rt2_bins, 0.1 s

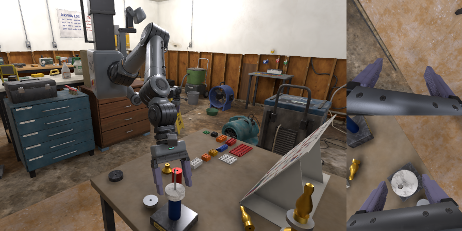R 6 -897 937, -3 -45 -89, -100 6 0, 78. L 607 205 724, 1 -1 -100, -71 -70 0, 94. Base. Camera -221 -1316 1323, 44 83 -34, 89 -46 1

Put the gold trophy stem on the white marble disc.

0 132 144 129 128 126 123 129 128 128 128 128 128 128 0 128 128 128
